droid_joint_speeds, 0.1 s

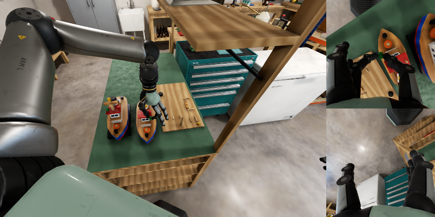R joints 1 130 10 126 -70 38 46, 379 -396 1180, 0 1 -100, 0 100 1, 126, tips 0 -75 145, 23 74 147, 0 74 147, -23 74 147. L joints 115 40 -122 105 -74 26 59, 475 234 1019, -21 -5 -98, 1 100 -6, 10, tips 0 15 145, 23 -78 145, 0 -13 146, -23 -78 145. Torso joints 786. Base. Head 22 47. Camera 128 29 1512, 63 25 -74, 37 -93 0

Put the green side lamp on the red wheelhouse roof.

[0.00, 0.00, 0.00, 0.01, 0.00, 0.00, 0.00, 0.00, 0.000, 0.000, 0.000, 0.000, 0.000, 0.000, 0.000, 0.000, 0.000, 0.000, 0.000, 0.000, 0.14, 0.12, -0.27, -0.31, -0.14, 0.05, -1.19, 1.00, 0.000, 0.000, 0.000, 0.000, 0.000, 0.000, 0.000, 0.000, 0.000, 0.000, 0.000, 0.000, 0.001, 0.000, 0.000, 0.00, 0.00, 0.00]
